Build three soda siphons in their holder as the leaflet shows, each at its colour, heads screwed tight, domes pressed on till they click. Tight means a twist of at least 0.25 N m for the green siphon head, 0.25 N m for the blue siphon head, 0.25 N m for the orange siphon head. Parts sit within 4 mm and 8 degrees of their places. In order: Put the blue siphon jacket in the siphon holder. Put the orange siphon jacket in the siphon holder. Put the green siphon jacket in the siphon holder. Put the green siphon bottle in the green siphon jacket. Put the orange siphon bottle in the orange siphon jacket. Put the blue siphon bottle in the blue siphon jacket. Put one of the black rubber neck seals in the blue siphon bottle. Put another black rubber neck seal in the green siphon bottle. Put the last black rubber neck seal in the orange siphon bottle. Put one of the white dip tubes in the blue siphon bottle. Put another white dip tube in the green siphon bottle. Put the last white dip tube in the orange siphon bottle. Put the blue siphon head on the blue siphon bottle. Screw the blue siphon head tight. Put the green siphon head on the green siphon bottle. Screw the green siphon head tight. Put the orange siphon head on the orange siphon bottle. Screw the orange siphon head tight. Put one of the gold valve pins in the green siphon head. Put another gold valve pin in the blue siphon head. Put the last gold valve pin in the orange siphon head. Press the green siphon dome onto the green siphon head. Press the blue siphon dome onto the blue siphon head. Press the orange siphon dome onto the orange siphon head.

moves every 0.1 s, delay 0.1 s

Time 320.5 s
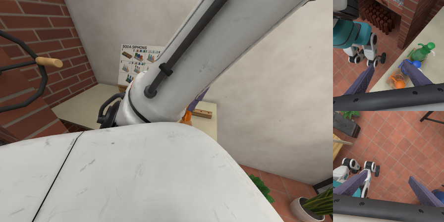C537 R564560152500600500519500402128e516512097 L513557336457587475450500587089e531477281 E579538

done
